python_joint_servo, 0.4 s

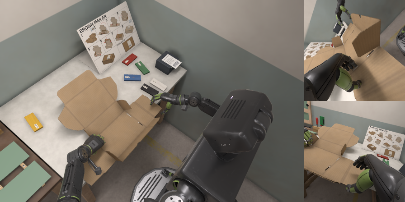R joints -27 31 10 125 53 -39 5, 373 -243 854, 28 45 -85, 95 2 32, 66, tips 15 7 125, 21 87 126, 4 87 125, -12 88 122, -27 90 109. L joints 69 48 -98 91 106 -32 -70, 479 142 819, 26 -4 -96, 2 100 -4, 46, tips 15 -16 124, 21 -78 125, 4 -78 125, -12 -78 122, -27 -80 110. Torso joints 451. Base. Camera 123 365 1883, 24 -50 -83, -80 -59 13
right.servo_j([-0.478, 0.543, 0.170, 2.173, 0.930, -0.674, 0.079])
right.gripper.move(0.066)
right.move_thumb(0.015, 0.007, 0.125)
right.move_index(0.021, 0.087, 0.126)
right.move_middle(0.004, 0.087, 0.125)
right.move_ring(-0.012, 0.088, 0.122)
right.move_little(-0.027, 0.090, 0.109)
left.servo_j([1.204, 0.833, -1.713, 1.593, 1.856, -0.562, -1.226])
left.gripper.move(0.046)
left.move_thumb(0.015, -0.016, 0.124)
left.move_index(0.021, -0.078, 0.125)
left.move_middle(0.004, -0.078, 0.125)
left.move_ring(-0.012, -0.078, 0.122)
left.move_little(-0.027, -0.080, 0.110)
torso.move(0.451)
base.move(0.000, 0.000, 0.000)

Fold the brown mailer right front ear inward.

right.servo_j([-0.840, 0.720, 0.016, 2.159, 1.295, 0.064, -0.307])
right.move_middle(0.004, 0.088, 0.126)
left.servo_j([1.164, 0.825, -1.691, 1.558, 1.904, -0.564, -1.294])
left.move_thumb(0.018, -0.016, 0.126)
